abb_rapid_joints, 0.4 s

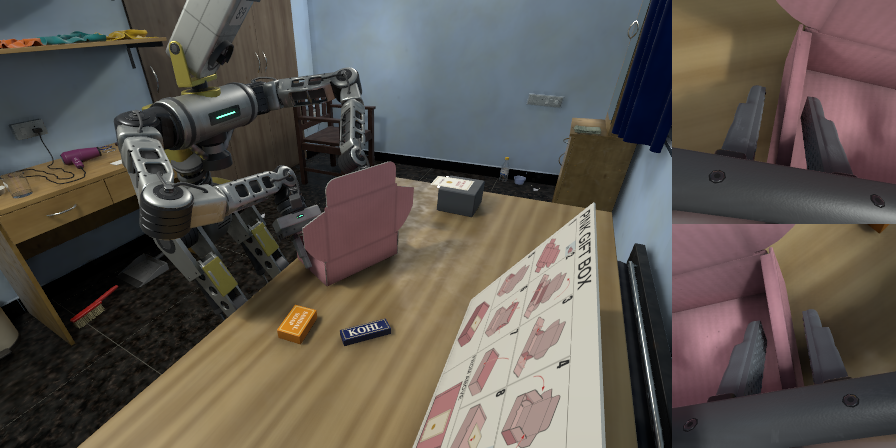R joints 73 35 -97 117 33 -98 114, 456 -161 45, 56 -31 -77, -49 -87 0, 30. L joints 98 19 -126 92 51 -33 73, 562 24 44, 56 -32 -77, -49 -87 0, 30. Torso joints 357. Base. Camera 835 -734 528, -42 76 -49, 89 45 -6
T_ROB_R: MoveAbsJ [72.8,35.0,-96.9,117.1,33.1,-98.4,113.8], vmax, fine, tool0;
T_ROB_R: g_MoveTo 30.3;
T_ROB_L: MoveAbsJ [98.2,19.4,-126.0,91.9,50.9,-32.5,73.1], vmax, fine, tool0;
T_ROB_L: g_MoveTo 30.1;
Set_torso [357.4];
Set_base [0.0,0.0,0.0];

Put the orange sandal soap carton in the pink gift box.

T_ROB_R: MoveAbsJ [73.2,35.3,-96.3,117.3,33.8,-98.7,113.1], vmax, fine, tool0;
T_ROB_L: MoveAbsJ [98.9,19.5,-125.7,92.1,52.0,-32.7,72.6], vmax, fine, tool0;
Set_base [-0.2,0.0,0.0];
